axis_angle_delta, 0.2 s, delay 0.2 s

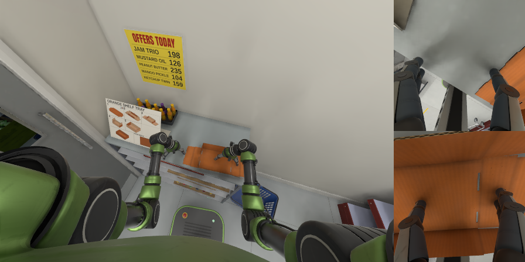R 482 -129 15, 1 -1 -100, -5 -100 1, 126, tips 0 -74 146, 12 74 147, -12 75 147. L 466 230 20, -2 6 -100, 39 -92 -6, 126, tips 0 69 148, 12 -74 147, -12 -75 146. Base. Camera 101 14 862, 57 9 -81, 16 -99 0

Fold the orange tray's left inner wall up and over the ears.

right position: -0.2 0.0 -1.0; rotation: -0.85 0.48 0.20 1.4; gripper: 11.7; thumb: 0.0 0.4 0.2; index: 0.0 -0.5 0.2; middle: 0.0 -0.5 0.1
left position: -0.1 -0.8 1.5; rotation: 0.44 0.64 -0.64 1.4; gripper: 12.6; thumb: 0.0 1.4 -0.6; middle: 0.0 0.0 0.0
base: 0.0 0.0 0.0
